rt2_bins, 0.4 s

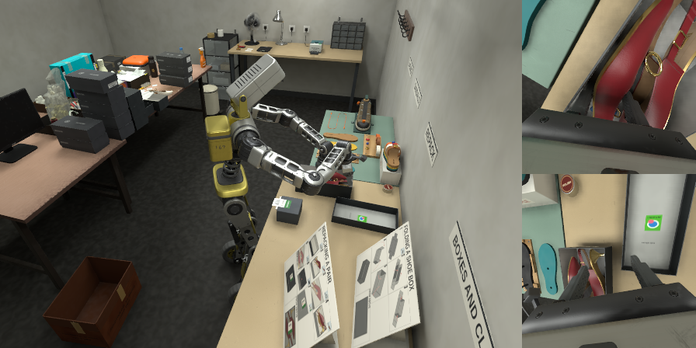R 552 -205 179, 32 9 -94, -27 -95 -18, 75. L 494 -23 48, 2 4 -100, -6 -100 -4, 50. Base. Camera -133 -1363 1141, 16 79 -59, 98 -21 -1

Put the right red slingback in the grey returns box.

0 128 128 128 128 128 128 81 128 127 149 128 128 128 137 128 128 128
